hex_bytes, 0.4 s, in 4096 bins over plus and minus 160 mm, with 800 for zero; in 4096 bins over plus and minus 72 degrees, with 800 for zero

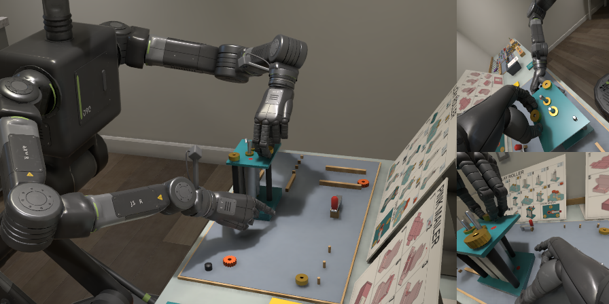R 0 778 1251, 24 64 73, 95 0 -31, 73, tips 15 -14 123, 15 104 124, 6 44 67, -10 42 59, -22 41 53. L 54 651 1312, 0 100 0, 40 0 92, 31, tips 15 -24 124, 24 -70 125, 6 -69 126, -10 -40 66, -21 -39 60. Base. Camera 821, -3 45 89, 100 6 0

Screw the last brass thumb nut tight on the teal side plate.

7F380374380080080042E8008008008008008008007F28398017FB8297FE7FB8238017FC7FF800800800AE5800800800800800800800800800800800800800800800800800800
